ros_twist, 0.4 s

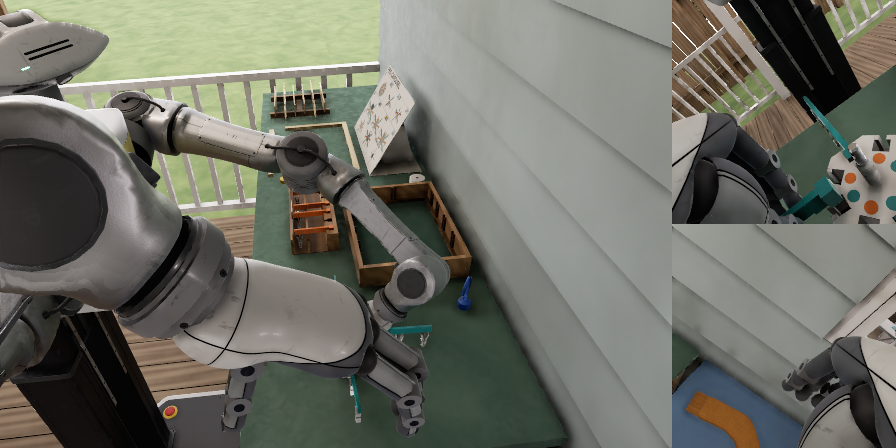R 443 -532 546, 0 0 -100, 100 0 0, 104, tips 9 -10 133, 25 112 135, 7 113 135, -11 113 131. L 501 -166 118, -7 0 -100, 100 1 -7, 1, tips 17 -41 134, 25 -59 135, 7 -59 135, -11 -47 60. Base. Camera 451 -730 852, 6 80 -59, 99 -10 -4

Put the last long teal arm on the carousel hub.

right_twist: {linear: {x: 0.000, y: 0.000, z: 0.000}, angular: {x: 0.00, y: 0.00, z: 0.00}}
right_gripper: {position: 0.104}
right_thumb: {thumb_x: 0.000, thumb_y: 0.000, thumb_z: 0.000}
right_index: {index_x: 0.000, index_y: 0.000, index_z: 0.000}
right_middle: {middle_x: 0.000, middle_y: 0.000, middle_z: 0.000}
right_ring: {ring_x: 0.000, ring_y: 0.000, ring_z: 0.000}
left_twist: {linear: {x: -0.002, y: 0.004, z: -0.001}, angular: {x: 0.00, y: 0.00, z: 0.00}}
left_gripper: {position: 0.000}
left_thumb: {thumb_x: 0.000, thumb_y: 0.000, thumb_z: 0.000}
left_index: {index_x: 0.000, index_y: 0.000, index_z: 0.000}
left_middle: {middle_x: 0.000, middle_y: 0.000, middle_z: 0.000}
left_ring: {ring_x: 0.000, ring_y: 0.000, ring_z: 0.000}
cmd_vel: {linear: {x: 0.000, y: 0.000}, angular: {z: 0.000}}
